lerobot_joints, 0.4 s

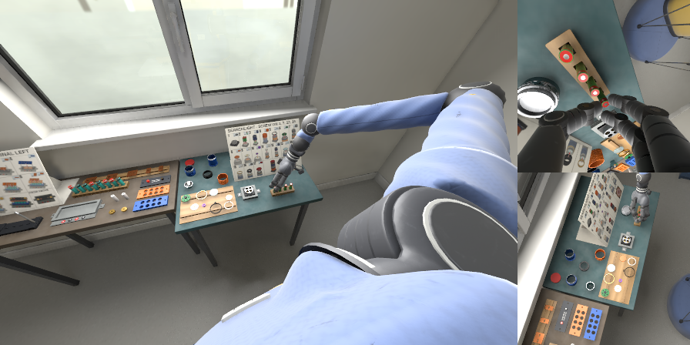R joints 100 84 -123 118 -52 10 -3, 544 -447 63, 7 44 -89, -59 74 32, 2, tips 0 -13 176, 15 16 178, -15 6 176. Torso joints 666. Head -35 46. Camera 120 -55 762, 57 -39 -72, -57 -82 0
{"j1.pos": 100.0, "j2.pos": 83.6, "j3.pos": -122.9, "j4.pos": 118.1, "j5.pos": -51.5, "j6.pos": 10.2, "j7.pos": -2.7, "grip.pos": 1, "thumb_x.pos": 0.0, "thumb_y.pos": -13.1, "thumb_z.pos": 175.7, "index_x.pos": 15.2, "index_y.pos": 15.9, "index_z.pos": 178.2, "middle_x.pos": -15.2, "middle_y.pos": 6.0, "middle_z.pos": 176.1, "t1.pos": 665.9, "pan.pos": -34.7, "tilt.pos": 46.0}

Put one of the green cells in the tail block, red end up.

{"j1.pos": 100.3, "j2.pos": 83.7, "j3.pos": -122.6, "j4.pos": 118.3, "j5.pos": -52.0, "j6.pos": 10.4, "j7.pos": -2.6, "grip.pos": 0, "thumb_x.pos": 0.0, "thumb_y.pos": -7.8, "thumb_z.pos": 173.5, "index_x.pos": 15.2, "index_y.pos": 8.4, "index_z.pos": 176.0, "middle_x.pos": -15.2, "middle_y.pos": 5.7, "middle_z.pos": 175.9, "t1.pos": 666.1, "pan.pos": -34.6, "tilt.pos": 46.0}
